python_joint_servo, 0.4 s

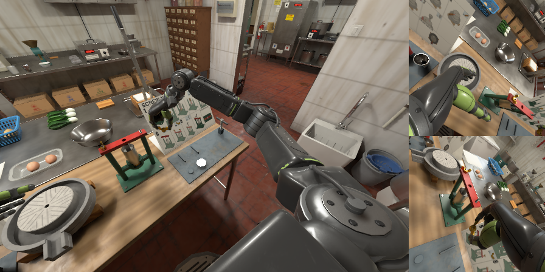R joints 75 36 -58 81 83 -75 -16, 578 -136 230, 0 0 -100, 57 82 0, 23, tips 15 20 124, 15 72 125, 6 45 63, -10 42 56, -22 42 51. L joints 21 55 1 129 59 -84 118, 470 258 269, 44 -77 -46, -57 -64 51, 96, tips 15 12 123, 21 -106 124, 4 -106 125, -13 -107 122, -28 -104 102. Torso joints 439. Base. Camera 94 -43 606, 62 -39 -68, -53 -85 0
right.servo_j([1.305, 0.621, -1.006, 1.416, 1.452, -1.304, -0.272])
right.gripper.move(0.023)
right.move_thumb(0.015, 0.020, 0.124)
right.move_index(0.015, 0.072, 0.125)
right.move_middle(0.006, 0.045, 0.063)
right.move_ring(-0.010, 0.042, 0.056)
right.move_little(-0.022, 0.042, 0.051)
left.servo_j([0.359, 0.957, 0.011, 2.258, 1.038, -1.458, 2.060])
left.gripper.move(0.096)
left.move_thumb(0.015, 0.012, 0.123)
left.move_index(0.021, -0.106, 0.124)
left.move_middle(0.004, -0.106, 0.125)
left.move_ring(-0.013, -0.107, 0.122)
left.move_little(-0.028, -0.104, 0.102)
torso.move(0.439)
base.move(0.000, 0.000, 0.000)

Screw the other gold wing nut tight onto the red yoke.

right.servo_j([1.452, 0.415, -1.018, 1.188, 1.550, -1.410, -0.448])
right.gripper.move(0.008)
right.move_thumb(0.016, 0.039, 0.119)
right.move_index(0.017, 0.052, 0.120)
right.move_ring(-0.010, 0.043, 0.056)
right.move_little(-0.021, 0.042, 0.051)
left.servo_j([0.361, 0.958, 0.012, 2.258, 1.040, -1.459, 2.060])
base.move(0.000, 0.000, -0.001)
